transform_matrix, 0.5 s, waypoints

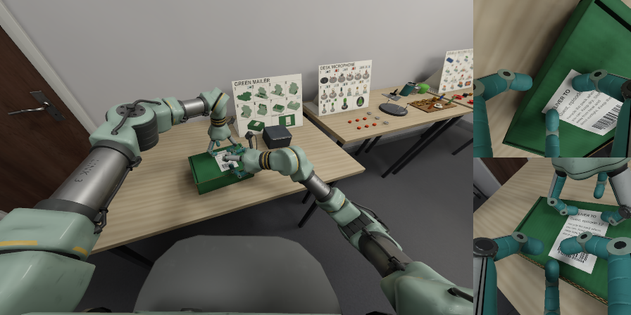R 523 37 932, 40 80 -44, 41 -59 -69, 23, tips 0 -19 132, 17 9 132, -17 10 133. L 636 79 882, 2 2 -100, -12 -99 -2, 52, tips 0 34 134, 29 -17 136, -29 -17 134. Base. Head 1 45. Camera 105 0 1375, 70 1 -71, 1 -100 0
right matrix: 0.816 0.413 0.404 0.523 -0.096 -0.593 0.799 0.037 0.570 -0.691 -0.445 0.932; gripper: 0.023; thumb: 0.000 -0.019 0.132; index: 0.017 0.009 0.132; middle: -0.017 0.010 0.133
left matrix: 0.993 -0.115 0.022 0.636 -0.116 -0.993 0.016 0.079 0.020 -0.019 -1.000 0.882; gripper: 0.052; thumb: 0.000 0.034 0.134; index: 0.029 -0.017 0.136; middle: -0.029 -0.017 0.134
base: 0.000 0.000 0.000
head: 0.011 0.790

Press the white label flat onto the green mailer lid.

right matrix: 0.817 0.413 0.404 0.484 -0.096 -0.593 0.800 -0.042 0.569 -0.692 -0.445 0.974; gripper: 0.024; index: 0.017 0.009 0.133; middle: -0.018 0.009 0.133
left matrix: 0.994 -0.110 0.029 0.605 -0.110 -0.994 0.007 0.065 0.028 -0.011 -1.000 0.898; gripper: 0.053; thumb: 0.000 0.034 0.135; index: 0.030 -0.017 0.136; middle: -0.031 -0.017 0.137
head: 0.010 0.790
